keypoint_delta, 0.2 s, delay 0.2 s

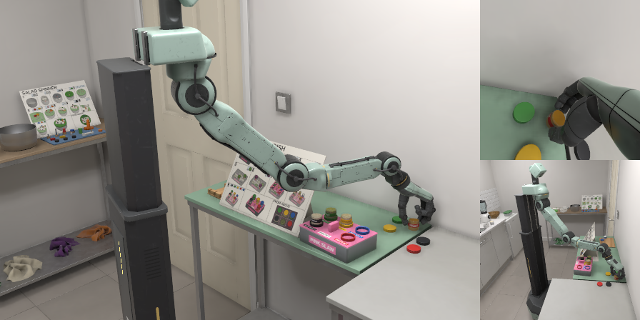R 582 853 1742, 0 100 0, 98 0 21, 43, tips 20 25 149, 31 87 150, 8 87 150, -13 48 79. Base. Camera 891, -1 33 94, 100 4 0

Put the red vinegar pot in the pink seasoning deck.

R500501500506499502495499500t500503500i500495500m500496500r500500499 B500500500
